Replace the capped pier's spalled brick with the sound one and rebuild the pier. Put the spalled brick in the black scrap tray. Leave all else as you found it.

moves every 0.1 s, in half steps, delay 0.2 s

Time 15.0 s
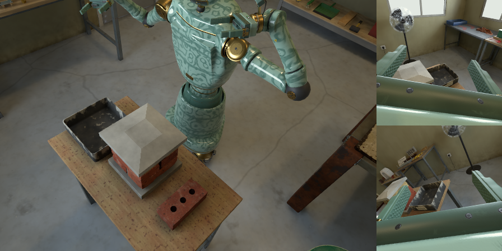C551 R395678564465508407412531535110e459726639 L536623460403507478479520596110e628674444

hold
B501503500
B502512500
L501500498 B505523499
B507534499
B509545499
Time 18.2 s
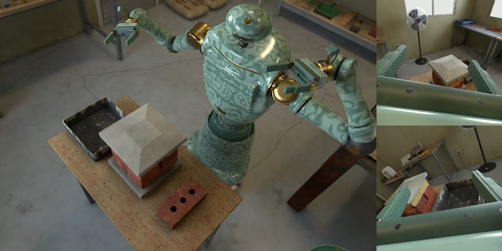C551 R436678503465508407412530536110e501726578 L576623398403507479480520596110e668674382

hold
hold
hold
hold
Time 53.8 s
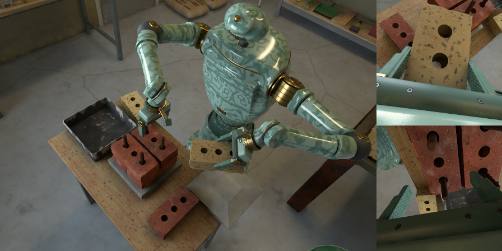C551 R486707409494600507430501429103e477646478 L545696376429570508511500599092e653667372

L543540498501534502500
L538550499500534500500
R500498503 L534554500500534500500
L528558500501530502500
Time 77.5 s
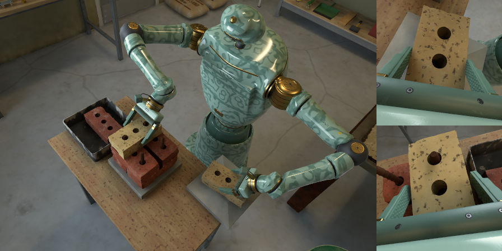C551 R466713405448569450430500572104e457658492 L561739374440569541557500582091e659678374

R501468502 L501480502500500500490
R505442503 L503460500
R512422508500498497500 L500432500
R534432516500494487500 L500402500500498503500
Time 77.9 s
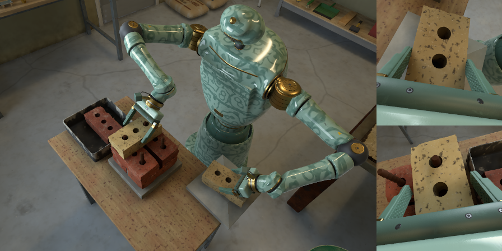C551 R466709405449570450430500571104e457657493 L561738374441570541557500582092e659678374

R566468526501488476500 L497386500500496503500
R590492532500482469491 L488384502501486504500
R596500534499482467500 L477396504501474504500
R595504535500482466492 L473404505500468503500
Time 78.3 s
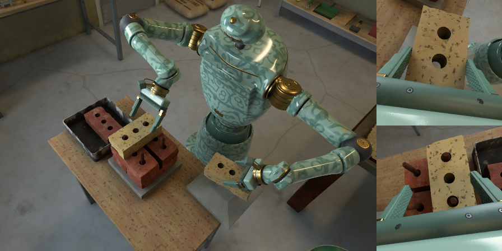C551 R476698409461575447426509566104e457651497 L561719373441571539554500584092e662676376

R595508535499482464500 L471410506500466503500
R589518535496484464493e488538513 L465418508501466504500
R584532531495486463500 L458426509501466504500
R573546528493488464493 L449440511500466503500
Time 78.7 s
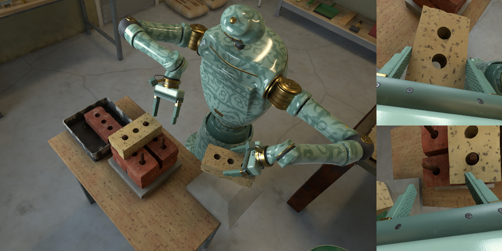C551 R497699416488581442422529556080e454657500 L555701374433571522531500595092e662674376

R566562526490488464500 L439452515500464503500e446470464
R559572523488490463496 L427462519500466503500e428460461
R551576523488492463500 L419470521500468503500
R550578518485492463496 L414478522500466503500
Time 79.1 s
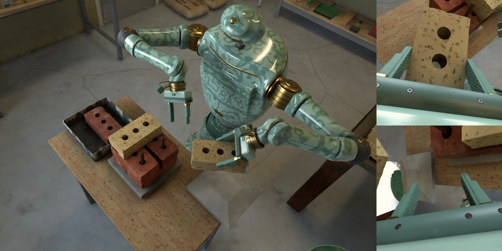C551 R512711421514576437428552547069e451671503 L542691376429570501502500600092e654669371

R553578513485494463500 L413482521500466503500
R562576508486494465496e524602535 L412480522498466501500
R569572502486494465500e533598524 L412480522498466501500
R577568492486494465500e544602515 L412480522500466503500
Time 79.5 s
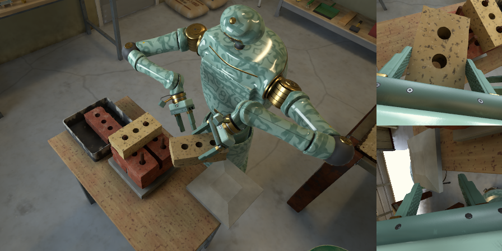C551 R522728423536563431443574537061e452695512 L523689380431570482475500597092e631660362

R584564484486494465500 L413482521500466503500
R588558481484494466500e572610505 L413478521498466501500
R588554478486494468500e585608507 L416480521498466501500
R578548478487496472500e582588504 L423480520498468504500
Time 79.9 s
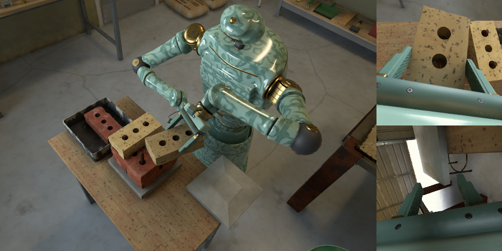C551 R539743420553544428464589527061e461717515 L503687385439570464450500586092e601649364

R560536484489498478500e560556499 L433482517498472504500
R539524491494498487500 L453492513497480503500
L478508508497490503500
L497514503
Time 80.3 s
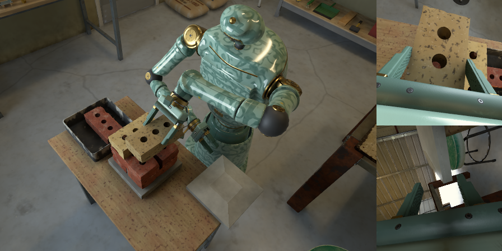C551 R554753416562526426481596518061e477735516 L486686389449570451431500572092e577644375

R503498500500500500500
hold
R503498503
hold
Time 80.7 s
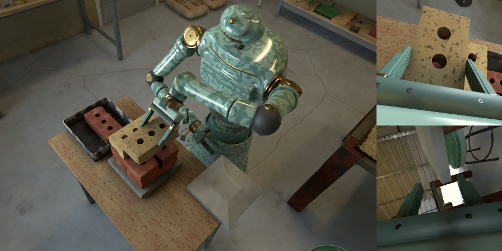C551 R555754416563525427482597518061e478736515 L484690389449570450429500571092e572645377

hold
hold
R503500500 L504488502
hold
hold
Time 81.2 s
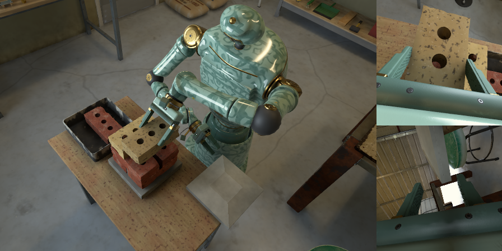C551 R555754416563525427482597518061e478736515 L484690389449570449429500571092e572645377

hold
L505500506497498503500
L505514506
L505524506
L505526503
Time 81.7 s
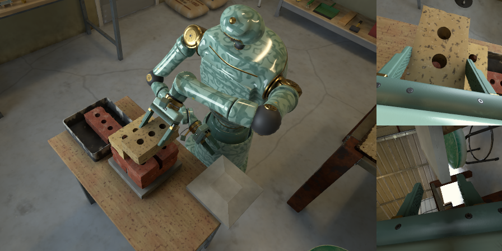C551 R555754416563525427482597518061e478736514 L484691389450569449429500570092e572646377

L508538501
L510544499
L508544501e493518498
L505534503e493504504
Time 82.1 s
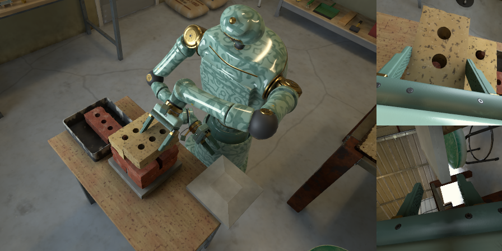C551 R555754416563525427482597518061e478736514 L485699388449569448429500570092e571650376

L502524509e491496508
L499518508500502500510e491498508
L500506506498502501505e495500504
hold
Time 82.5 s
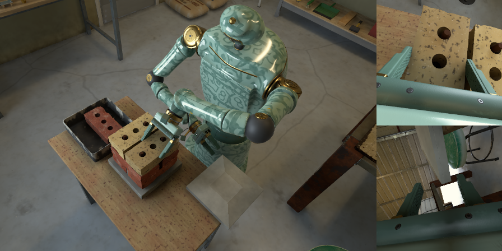C551 R555754416563525427482597518061e478736514 L485710388450569448428500570092e569653376

hold
L503502503
L503484503500500497500
L501462502
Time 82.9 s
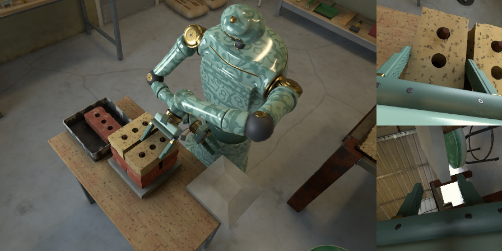C551 R555754416563525427482597518061e478736514 L485710388448568448429500570096e569653376

L505436496503500500500
L514430488508502501500
L532472463519506497500
L548518439530510495493
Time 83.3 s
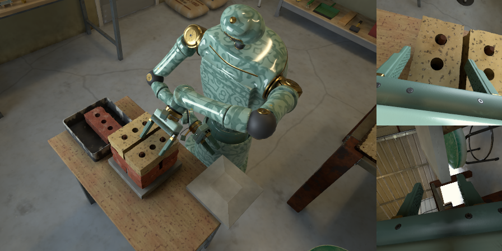C551 R555754416563525427482597518061e478736514 L485702388449569449429500570097e571649376

L556542427536512496500
L559542427534512497495
L560540431533512499500
L563540432534510500494
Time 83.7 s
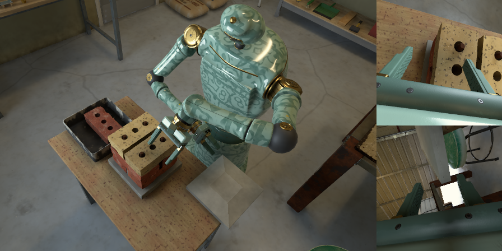C551 R555754416563525427482597518061e478736514 L493703377448579467434487574090e588655365

L565538435532508504500
L569534436529504510495
L573530441526500515500
L577528446524498516497
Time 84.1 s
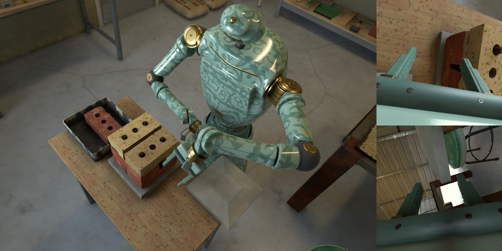C551 R555754416563525427482597518061e478736514 L507711361445583491440468573078e609668359

L581528447521496519500
L581526450521494522497
L581526450521492522500
L581526450521492522497
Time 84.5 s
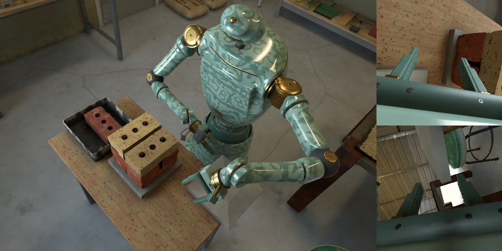C551 R555754416563525427482597518061e478736514 L523718348435576505445448565070e630677361

L582528452521492524500
L583532456521492524497
L579540467523492525500
L577550477525492526500
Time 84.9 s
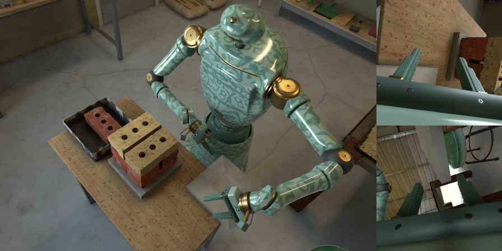C551 R555754416563525427482597518061e478736514 L541724337422562512452430552064e647682367

L576560488523492528500
L572566499522492526500
L566568507522492526500
L560568509522492526500e495530504
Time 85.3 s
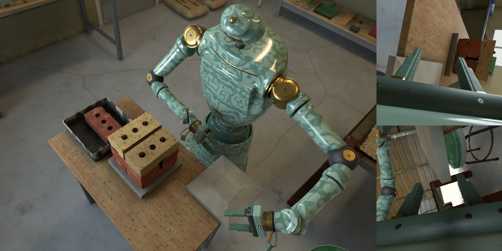C551 R555754416563525427482597518061e478736514 L559735331411543516465414536061e654685371

L549556508518492521500
L534538506512494514500
L518520506505498506500
hold
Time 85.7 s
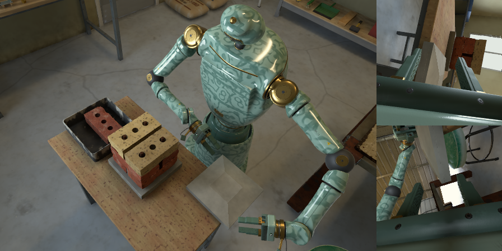C551 R555754416563525427482597518061e478736514 L572749332404524516480404519061e654692373

hold
L498498501500500500500
hold
hold
hold
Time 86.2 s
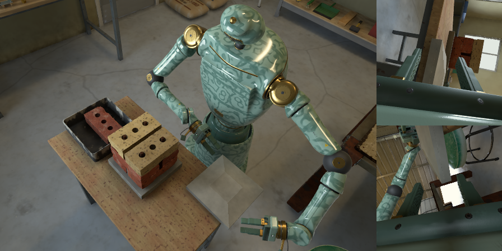C551 R555754416563525427482597518061e478736514 L574752333403520515482403517061e654694373

L500500500
R498498501 L498502501
L498500501
R500500500
L500498500
hold
R506500495500500500497 L491502502500502500496
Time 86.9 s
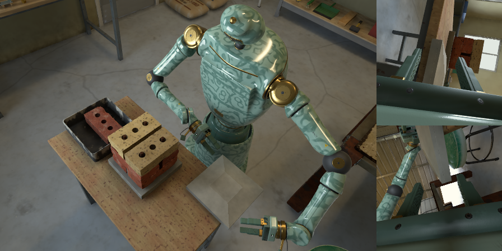C551 R555754416563525427482597518061e478736514 L574752333403520515482403517061e653694373

R516504484 L477504504
R522508474 L463508505
R528512468 L455510509
R528510468 L457508508
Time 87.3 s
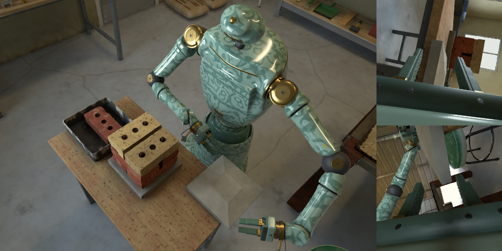C551 R557754414563525427482597518058e480737513 L571753333403520516482403517057e652695372

R522508476 L468506506
R512504487 L480502504
hold
R500500500 L498498501
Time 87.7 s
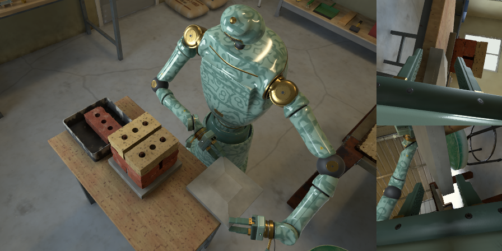C551 R562757407563525427482597518058e486740506 L563755334403520516482403517057e649698371

R500500500500500500460 L501500502500500500460
R501500502500500500460 L501500502500500500460
R501496502497500500460 L500498500500500500460
R502488499497500500500 L498492501498500501490
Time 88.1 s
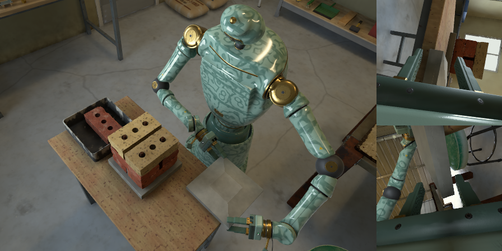C551 R562757407563526427482597518041e486740506 L562755335403520516482403517049e648698371

R502486499 L498490501498500501490
R502480499 L498486501499500498490
R500474500e495494494 L498478501
R500466500e494492492 L500468503
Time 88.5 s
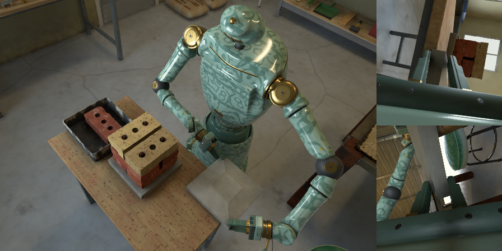C551 R563758407563524426483597518030e486741506 L562756334403519516483403516031e648699371

R500458500e496494493 L500458503
R501436502e496494493 L501436504
R501418502e494492487 L500420503
R501400502e492488478 L500402503
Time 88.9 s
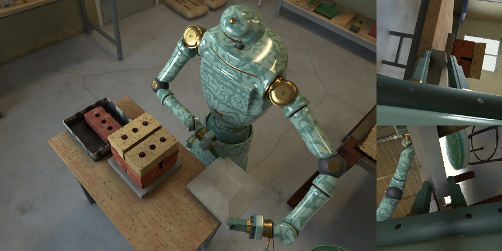C551 R562754407563525426484597518030e486740506 L562752334403520516483403516031e650696371

R501394502e490484469 L501396502
R501386502e486478459 L501390502
R501386504e483472452 L503390503
R501384504e482466445 L501390502
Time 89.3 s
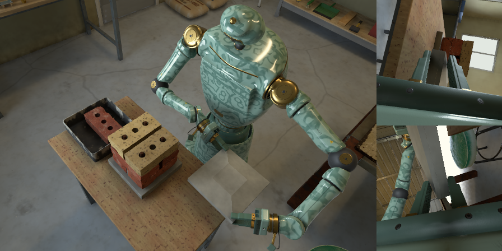C551 R562737407563525426484597519030e485738503 L561735334403520516483403516030e656687373

R501386504e482458442 L500392503
R495388504e478450440 L496392501
R487392503e471442444 L486394502
R466402503e461436460 L465404498
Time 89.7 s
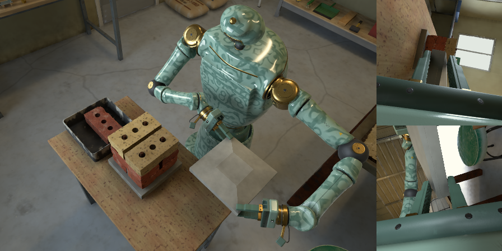C551 R562715406563524426484597519030e482733494 L561713334403520516483403516030e662679376

R443414501498500504500 L443416498
R422440498 L424442496
R410458495 L411460494
R403474493 L407474495
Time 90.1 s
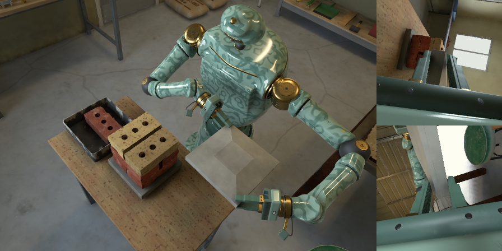C551 R555696406564524427484597518030e475721486 L554694334403520517483403516030e660678375

R401480494 L405478496
R401484497 L406482501
R399484501502504506500 L403482506496502498500e416502469
R400486511 L404484516e423496476
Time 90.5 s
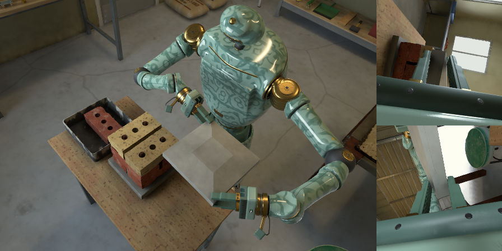C551 R535690404565523427484597517029e465715495 L533688332403520516483403515030e645682366

R404488523 L408484528e426494481
R407490536 L413486542e434494487
R412492548 L417488554e440490491
R417494557 L424490564e444488492
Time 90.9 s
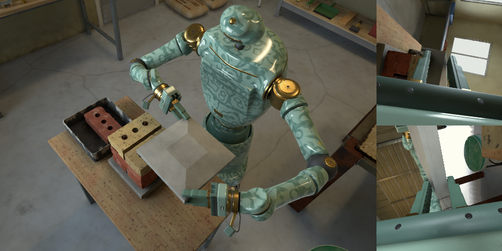C551 R513688406565523427484597516029e459711506 L512687333403519515483403515030e628683361

R422496563 L427492572e445484494
R424496564 L428492573e442480496
R426496565 L428492573e439476499
R429502562 L434496571e439476502
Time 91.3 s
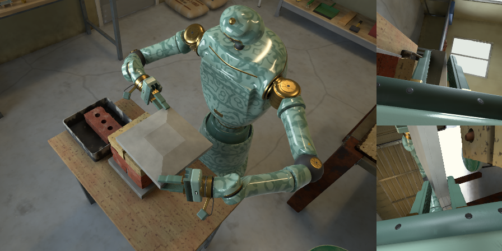C551 R495687418565522427484597516029e456710521 L494686345403519515483403515030e616682359

R437512556 L442506565e443480504
R458530538 L463526547e460500505
R481548518 L485544529e478522505
R497548505505504506500 L500546516495504497500e490528503
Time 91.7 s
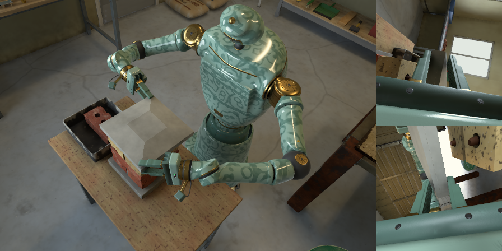C551 R479689431565522427484598515029e457707535 L478687358403519515483403514030e604679359

R503536503 L506534513e496522501
R503518503 L506514513e498508501
Le496496501
Le497490500
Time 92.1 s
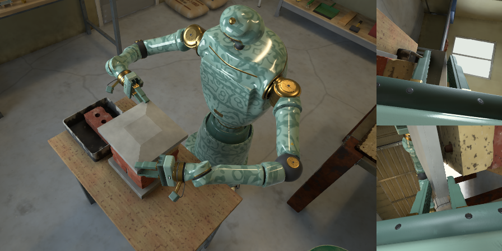C551 R476699433564523427484597516029e459710540 L475698360403519514483403515030e601685360

Le496492498
Le497494500
Le497494500
R504494502 Le497492500
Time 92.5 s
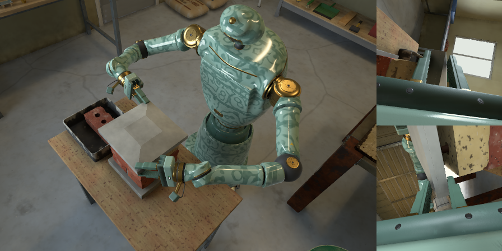C551 R476700434564523426484597516029e459710540 L475698360403519514483403515030e601685360

Le497492500
Le497492500
Le496492498
Le496492498
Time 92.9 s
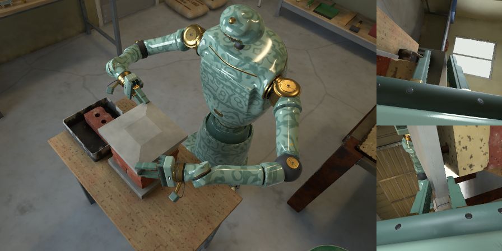C551 R476700433564523427484597516029e459710540 L475698360403519514483403515030e601685360

R504496502 Le497492500
R505500506 L507498518e500492500
R505508512504500505500 L510506521e502494499
R503514510 L510512521
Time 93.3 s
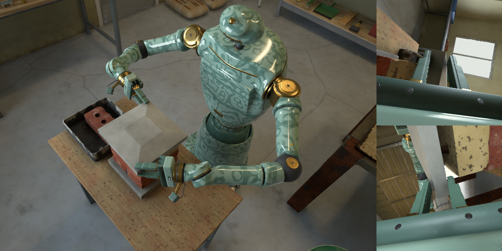C551 R476700433564523426484597516029e459710540 L475698360403519514483403515030e601685360

R504516505 L506512516
R504514502 L505512512
R506518500504502505533 L503516513496504498532
R506512500 L503510513
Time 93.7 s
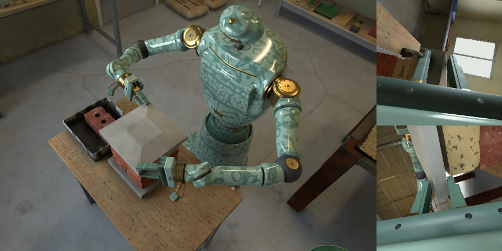C551 R476704435564523427484597516029e460711542 L476702361403519514483403515030e602687360

R504506502
hold
R497504503 L504506499
R487494519 L524496498
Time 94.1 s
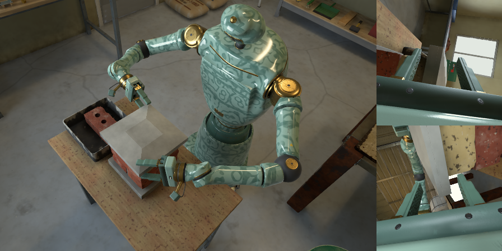C551 R477706435564524427482597517062e461712542 L476704363403519515483403516062e602688361

R473486536 L546488495
R455476556 L570478490
R443462566500500500538 L588466486500500500538
R443448569 L593450487
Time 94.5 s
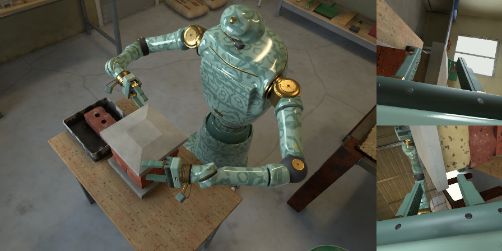C551 R472704440563525427482597518062e460710545 L483703362403520515482403517062e607688360

R446442564 L585444489
R456448553 L568448490
R468462537 L547462494
R483478520 L526480497
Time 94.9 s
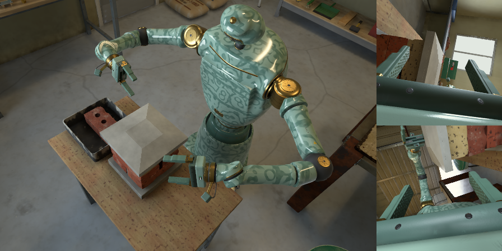C551 R460693454563525427482597517100e460701554 L502693359403520515482403517100e625682360

hold
hold
hold
L501496502
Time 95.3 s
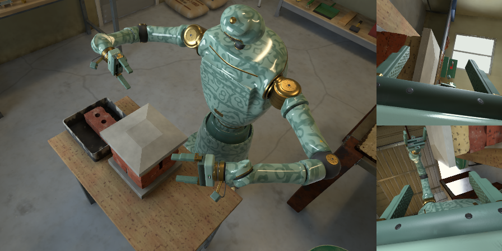C551 R457689458563525427482597517100e460697556 L507689358403520515482403517100e631681361

hold
hold
hold
hold
hold
